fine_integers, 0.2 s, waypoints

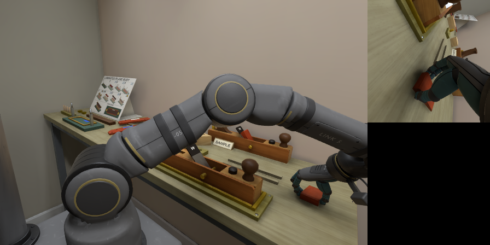R 487 -277 16, 34 -4 -94, 12 99 0, 41, tips 12 9 105, 18 63 106, 3 64 106. Base. Camera -77 -302 335, 74 62 -27, 65 -76 3
48696,-27697,1558,1631,27857,-340,4120,1233,934,10470,1753,6253,10580,301,6375,10563,0,0,0

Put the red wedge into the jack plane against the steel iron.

48707,-27708,1581,1634,27859,-341,2377,1385,2608,10268,1753,5624,10424,402,5767,10408,-1,3,0
